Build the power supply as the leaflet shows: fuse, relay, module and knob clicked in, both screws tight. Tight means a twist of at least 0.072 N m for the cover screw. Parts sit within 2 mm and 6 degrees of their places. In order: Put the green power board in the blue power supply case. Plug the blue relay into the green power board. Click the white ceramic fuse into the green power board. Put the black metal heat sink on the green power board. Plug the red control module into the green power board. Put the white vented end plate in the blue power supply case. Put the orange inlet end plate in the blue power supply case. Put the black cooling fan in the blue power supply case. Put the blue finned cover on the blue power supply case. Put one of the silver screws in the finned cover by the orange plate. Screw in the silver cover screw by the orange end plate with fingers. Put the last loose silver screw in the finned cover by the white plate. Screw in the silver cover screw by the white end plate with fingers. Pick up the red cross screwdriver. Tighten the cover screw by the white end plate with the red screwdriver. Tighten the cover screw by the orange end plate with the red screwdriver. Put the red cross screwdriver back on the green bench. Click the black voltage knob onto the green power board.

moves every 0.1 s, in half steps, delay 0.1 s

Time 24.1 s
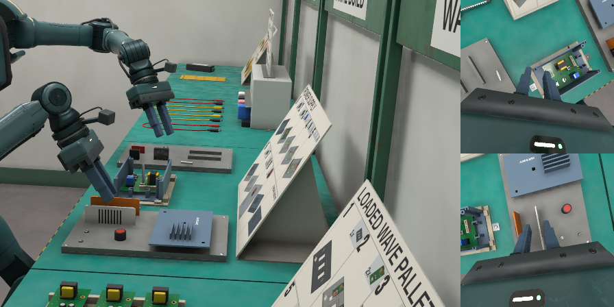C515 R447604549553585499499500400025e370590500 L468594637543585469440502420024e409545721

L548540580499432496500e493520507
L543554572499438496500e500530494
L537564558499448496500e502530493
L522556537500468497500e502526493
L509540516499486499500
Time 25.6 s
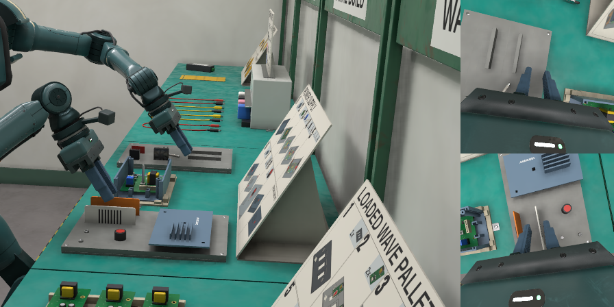C515 R447604549553585499499500400025e370590500 L479611659555584496490501400024e407552722

L494496517507560523500
L494496517510568526500
L492496515512570525500
L492498515516572523500
L492500515519572521500
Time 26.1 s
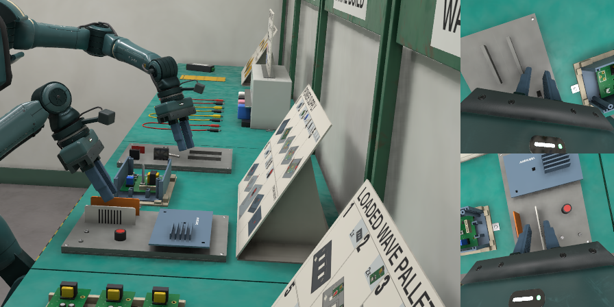C515 R447604549553585499499500400025e370590500 L478610663530593480442501419024e406548724

L492500515522572518500
L492500515525572515500
L491502517526572511500
L491502517526572508500
L492504518528572504500
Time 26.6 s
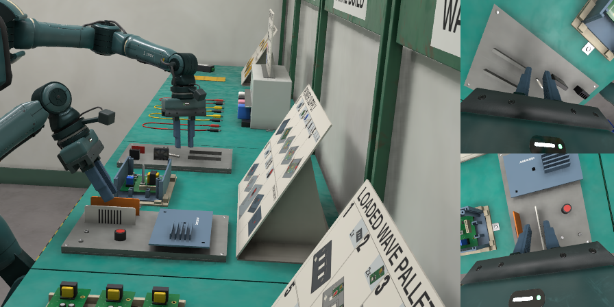C515 R447604549553585499499500400025e370590500 L475610667504599489405501470024e412546717

L494504517530570503500e515480478
L494506514527566500500
L494506514524558497524
L494510511516542497500
L497510506510526496500
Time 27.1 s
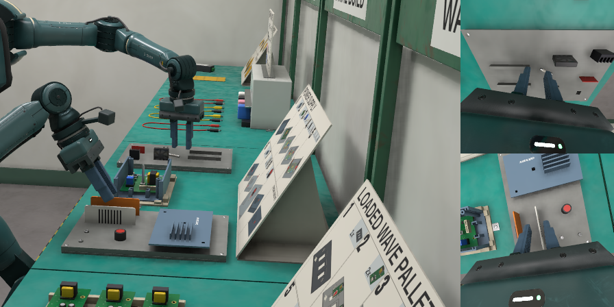C515 R447604549553585499498500400025e371591500 L474611671503599511404500528033e416543712

L499508501504512499500
L500502500
L500500500500500500500
hold
L500500500
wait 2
L500490500494490503500
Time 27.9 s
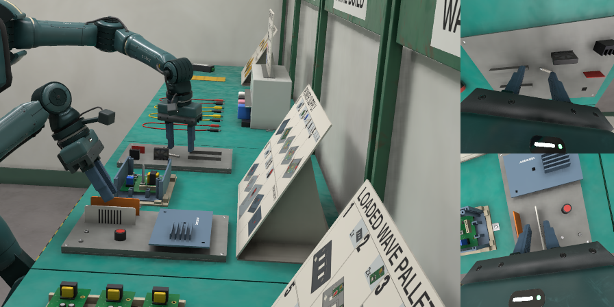C515 R447604549553585499499500400025e371591500 L473612671505599514407500535048e416543712

L499482501487476504500
L497478503479458503500
L496478504471444504500
L496478504466436504500
L496480501465434500500
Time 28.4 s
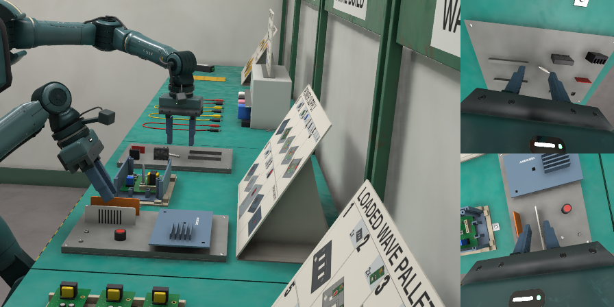C515 R447604549553585499499500400025e371591500 L473608671501600501400501509048e413543716

L496484501465434494500
L494484503465434491500
L494486503467434487500
L496488501468436483500
L496492501473434479500e440502547
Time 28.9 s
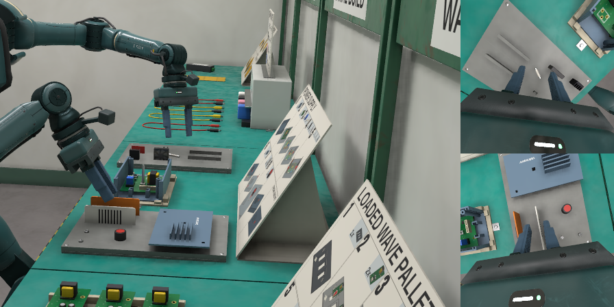C515 R447604549553585499499500400025e371591500 L471604672516595474413501451048e401545729

L494498503474436477500e447498537
L494514500478446479500
L497532500485460484476
L499540499492478491500
L497536500
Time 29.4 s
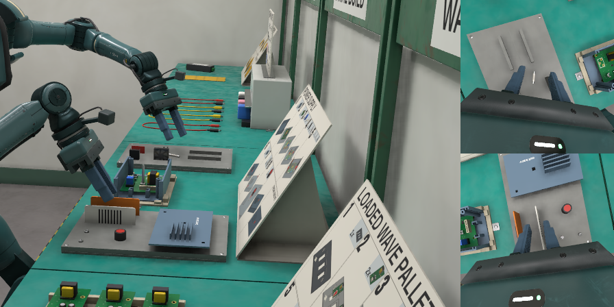C515 R447604549553585499499500400025e370590500 L470607673549583473450501413043e389548737

L499522501
hold
hold
L500500500
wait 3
L501510501500494500490
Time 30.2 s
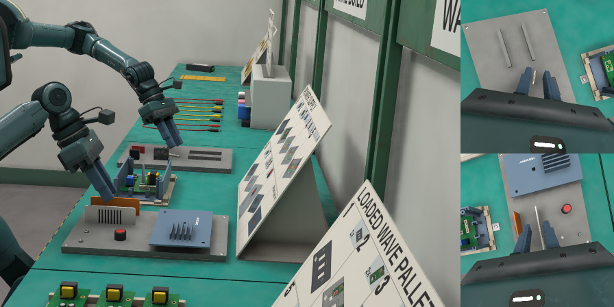C515 R447604549553585499499500400025e370590500 L470611673550582473451501413024e389549737

L501520504500492500500
L500528503500494500500
L499528501
L500522500
L500512500
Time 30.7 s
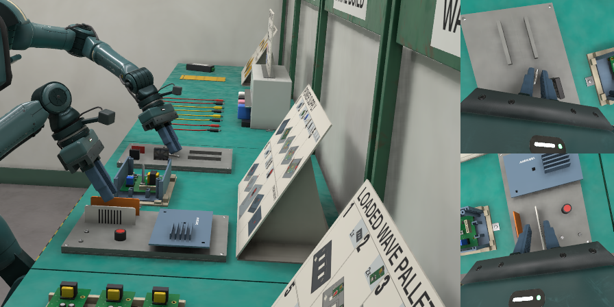C515 R447604549553585499499500400025e370590500 L470617673551582475455501411014e389551736

L500506500
hold
hold
L500500500500500500486
hold
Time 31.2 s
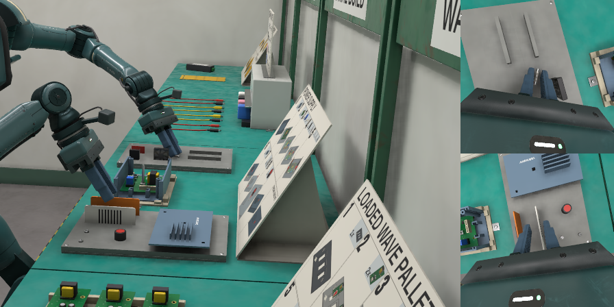C515 R447604549553585499499500400025e370590500 L470618673551582475455501411014e390552736

hold
hold
hold
hold
L499478499
L497454494500504500500
